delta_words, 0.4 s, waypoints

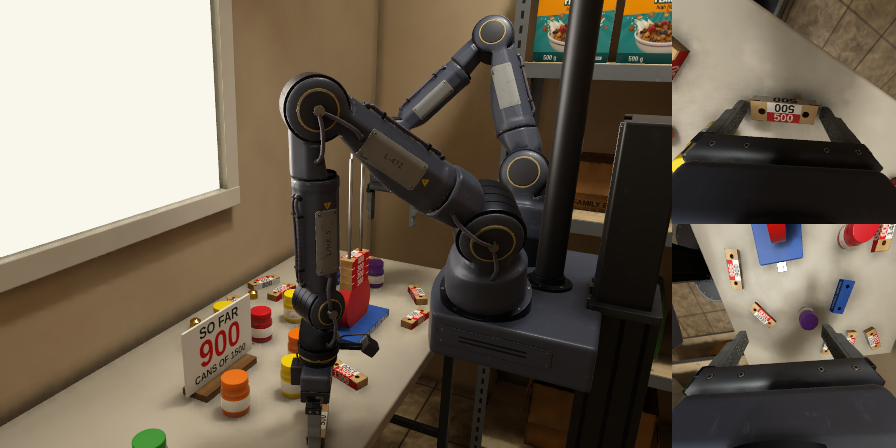R 149 405 1349, 0 100 0, -85 0 52, 107. L -23 608 801, 0 100 0, -7 0 -100, 107. Base. Camera 626, 0 30 95, 100 -1 0

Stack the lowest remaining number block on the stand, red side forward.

R right 0 tipaway 0 L right 0 close 23 B500500500
